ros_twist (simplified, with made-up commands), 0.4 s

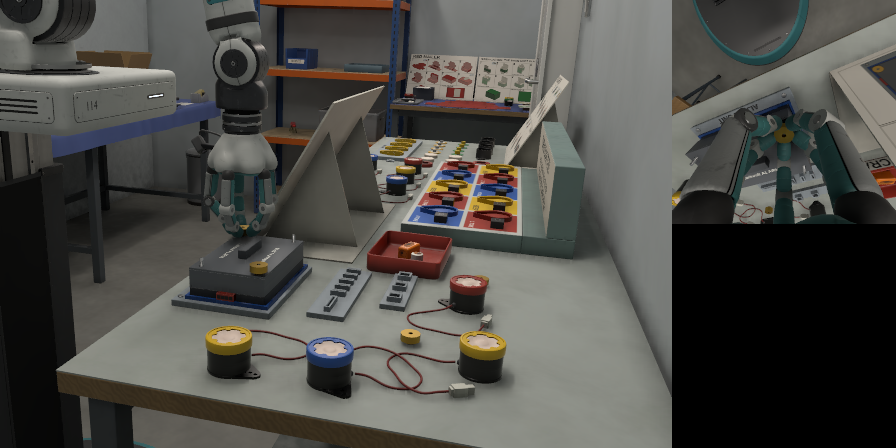R 369 31 872, 1 0 -100, 97 23 1, 20, tips 0 -18 146, 16 -6 145, 11 14 146, -11 15 145, -17 -5 145. Base. Camera 758 -904 1168, -24 93 -28, 97 26 4

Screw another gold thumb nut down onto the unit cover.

twist: {linear: {x: 0.001, y: 0.002, z: 0.002}, angular: {x: 0.03, y: 0.00, z: -1.94}}
gripper: {position: 0.005}
thumb: {thumb_x: 0.000, thumb_y: 0.000, thumb_z: 0.000}
index: {index_x: 0.001, index_y: 0.003, index_z: 0.000}
middle: {middle_x: -0.005, middle_y: 0.001, middle_z: -0.003}
ring: {ring_x: 0.000, ring_y: 0.000, ring_z: 0.000}
little: {little_x: 0.001, little_y: -0.004, little_z: -0.002}
cmd_vel: {linear: {x: 0.000, y: 0.000}, angular: {z: 0.000}}
